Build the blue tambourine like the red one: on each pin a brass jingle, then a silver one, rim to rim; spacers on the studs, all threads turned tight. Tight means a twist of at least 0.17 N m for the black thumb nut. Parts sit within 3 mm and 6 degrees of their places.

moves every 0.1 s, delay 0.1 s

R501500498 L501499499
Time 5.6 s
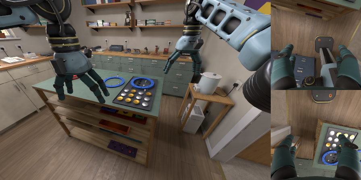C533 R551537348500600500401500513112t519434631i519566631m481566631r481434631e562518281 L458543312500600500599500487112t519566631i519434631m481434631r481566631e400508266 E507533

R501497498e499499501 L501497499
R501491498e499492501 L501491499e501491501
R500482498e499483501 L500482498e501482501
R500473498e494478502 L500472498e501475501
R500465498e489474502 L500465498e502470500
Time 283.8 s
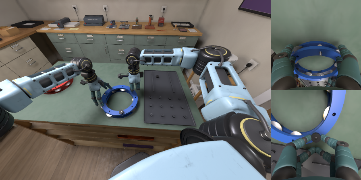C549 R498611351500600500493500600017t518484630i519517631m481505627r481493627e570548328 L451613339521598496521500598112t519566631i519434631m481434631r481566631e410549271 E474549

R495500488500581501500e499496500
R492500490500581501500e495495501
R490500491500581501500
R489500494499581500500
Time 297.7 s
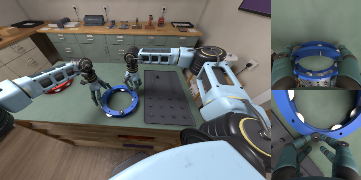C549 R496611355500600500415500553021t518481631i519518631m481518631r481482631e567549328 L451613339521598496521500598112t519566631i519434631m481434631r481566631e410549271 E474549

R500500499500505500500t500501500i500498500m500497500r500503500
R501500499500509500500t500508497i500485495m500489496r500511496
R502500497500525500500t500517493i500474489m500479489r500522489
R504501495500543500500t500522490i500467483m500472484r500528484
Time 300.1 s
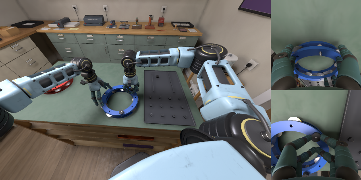C549 R493611346500600500599500488016t519484630i519517631m481505627r481495627e566547328 L451613339521598496521499598112t519566631i519434631m481434631r481566631e410549271 E474549

R494500501500538501500
R494500502500538500500
R494500503500538500500 Lm500518505
R494500503500539500500e493497501
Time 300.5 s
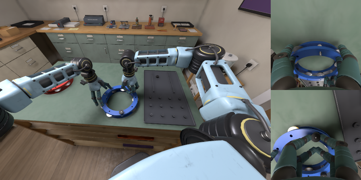C549 R491611347500600500586500449016t519484630i519516631m481505627r481495627e565547329 L451613339521598496521499598112t519566631i519434631m481434631r481566631e410549271 E474549

R495500504500539500500e493496501
R495500504500539500500
R495500505500538500500
R496500505500538500500
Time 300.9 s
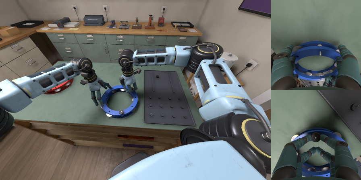C549 R489611348500600500554500416016t519484630i519516631m481505627r481495627e563546329 L451613339521598496521500598112t519566631i519434631m481434631r481566631e410549271 E474549

R497500505500538500500
R497500505500539500500
R498500506500539500500
R498500506500539500500 Lr500488504
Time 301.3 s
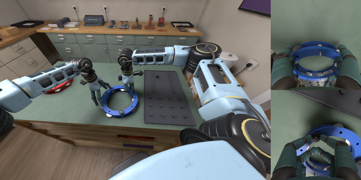C549 R489611350500600500520500402016t519484630i519516631m481505627r481495627e562546329 L451613339521598496521500598112t519566631i519434631m481434631r481566631e410549271 E474549

R499500506500538500500 Lm500518506
R499500506501538500500
R500500506501538500500
R501500505501537500500 Lm500518505
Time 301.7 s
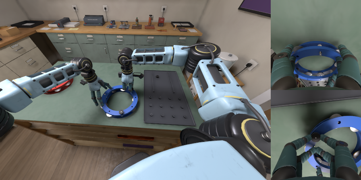C549 R489611352500600500475500403016t518484630i519516631m481505627r481495627e561546329 L451613339521598496521500598112t519566631i519434631m481434632r481566631e410549271 E474549

R501500504500531500500e499497500
R501500503500524500500
R500500502500518500500
R499500499500497500500
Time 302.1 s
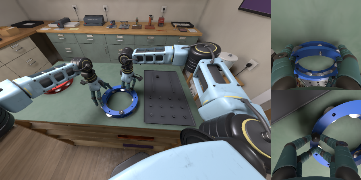C549 R489612353500600500447500415016t518484630i519516631m481505627r481495627e561546329 L451613339521598496521500598112t519566631i519434631m481434631r481566631e410549271 E474549

hold
hold
Lm500517504
hold
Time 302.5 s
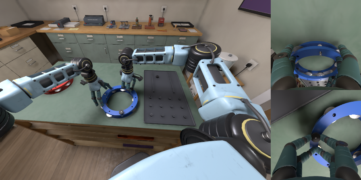C549 R489612353500600500453500411016t518484630i519516631m481505627r481495627e561546329 L451613339521598496521500598112t519566631i519434631m481434631r481566631e410549271 E474549

R499500500
R499499500500501500500
R499499501500504500500
R499499502500512500500
R500499503500521500500
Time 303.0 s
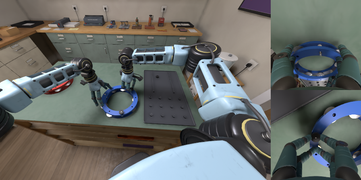C549 R489611353500600500450500413016t518484630i519516631m481505627r481495627e561546329 L451613339521598496521500598112t519566631i519434631m481434631r481566631e410549271 E474549

R501499503500527500500 Lm500517505
R502499503500528500500i499467482
R501499503500521500500i499467482 Lr500487503
Ri499467482
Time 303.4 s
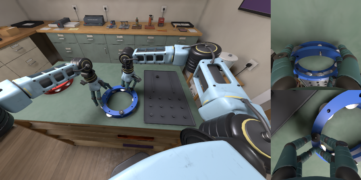C549 R490611354500600500431500428016t518484630i519516631m481505627r481495627e561546329 L451613339521598496521500598112t519566631i519434631m481434631r481566631e410549271 E474549

R499499501500506499500i499467482
R499499500i499467482
Rt501520491i499467481
Ri498467481 Lr500487504
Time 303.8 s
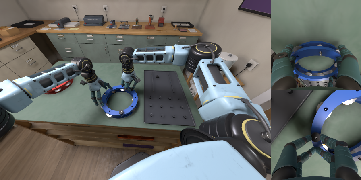C549 R490611354500600500426500433016t518484630i519516631m481505627r481495627e561546329 L451614339521598496521500598112t519566631i519434631m481434631r481566630e410549271 E474549

R499499500500501500500i498467482 Lr500487505
R499499500500502500500i498467482 Lm500518506
R500499500500505500500i498467481
R501499501500513500500i498467481
R502499502500522500500i498467481
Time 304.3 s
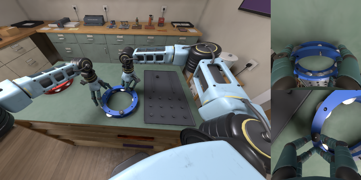C549 R490611354500600500424500435016t518484630i519516631m481505627r481495627e561546329 L451613339521598496521500598112t519566631i519434631m481434631r481566631e410549271 E474549

R503499502500528500500i498467481
R503499502500529500500i498467481 Lm500517505
R503499501500522500500i498467481
Ri498467481
